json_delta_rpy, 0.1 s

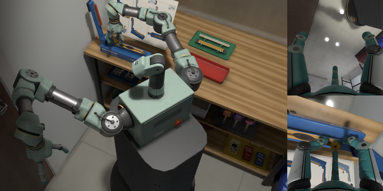R 629 -157 878, -1 0 -100, 97 24 -1, 44, tips 0 -30 146, 26 15 146, -26 15 147. L 47 504 1050, 0 0 -100, 0 -100 0, 142, tips 0 82 147, 71 -41 147, -71 -41 147. Camera -587 496 2187, 49 -34 -80, -57 -82 1

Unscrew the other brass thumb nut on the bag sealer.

{"right": {"position": {"x": 0.4, "y": 0.3, "z": -0.8}, "rotation": {"roll": 0.2, "pitch": -0.2, "yaw": 0.5}, "grip": 0.26, "thumb": {"thumb_x": 0.0, "thumb_y": 2.0, "thumb_z": 0.0}, "index": {"index_x": -2.1, "index_y": -1.0, "index_z": 0.0}, "middle": {"middle_x": 2.6, "middle_y": -1.6, "middle_z": -0.5}}}
